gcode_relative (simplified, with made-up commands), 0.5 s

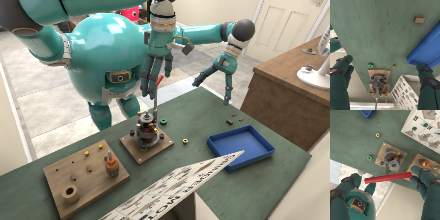R 472 -15 244, 0 -2 -100, 54 -84 1, 106, tips 0 -62 145, 12 61 146, -12 61 147. L 470 225 131, 5 -42 -90, 99 11 0, 126, tips 0 75 145, 12 -74 147, -12 -74 147. Base. Camera 854 -263 526, -62 45 -65, 54 84 7

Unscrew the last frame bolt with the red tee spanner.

T1 G91 G1 X-7.1 Y-6.1 Z0.1 A-0.1 B0.0 C0.3 S104.7
T1 M100 (thumb) 0.0 2.5 0.0
T1 M100 (index) 0.0 -3.2 0.2
T1 M100 (middle) 0.0 -1.6 0.1
